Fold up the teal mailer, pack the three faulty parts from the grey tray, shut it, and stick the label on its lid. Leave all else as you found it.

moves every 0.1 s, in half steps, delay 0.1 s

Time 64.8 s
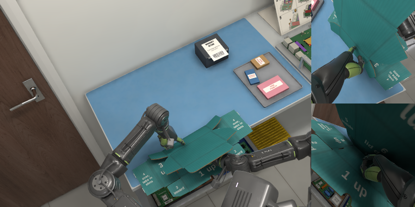C556 R504845411474593524434464566000t533578594i529609621m505540564r490537559l478538555e608807402 L465821415446582480425442468000t531417589i523353592m505460564r490462559l479462554e423778363

hold
Ri499474506
Li512514514
hold
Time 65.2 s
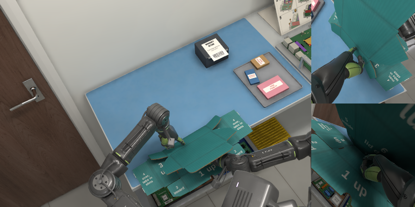C556 R504845411474593524434465566000t533578594i529611621m505540564r490537559l478538555e608807402 L466821415446582481425443468000t531417589i523355596m505460564r490462559l479462554e423778363

hold
Li512510509
Ri499472506 Li513507506
Li513505504
Li513506505
Li513508507
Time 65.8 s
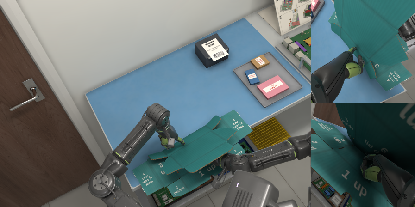C556 R504845411474593524434464566000t533578594i529611621m505540564r490537559l478538555e608807402 L466821415446582481425443468000t531417589i523355594m505460564r490462559l479462554e423778363

Li512510510
Ri499472505 Li512512512
Li512510511
L492510499
L483498511
L471488517494508506500i512513512
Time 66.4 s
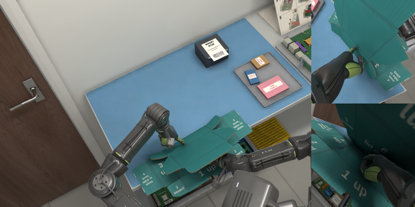C556 R504845411474593524434464566000t533578594i529610621m505540564r490537559l478538555e608807402 L465821416446582480425442468000t531417589i524355595m505460564r490462559l479462554e424778364

L459484513497508501500i510511510
L452486511500506494500i503504503
L449490512504502489500i494493493
L456496512503500491500i488490491
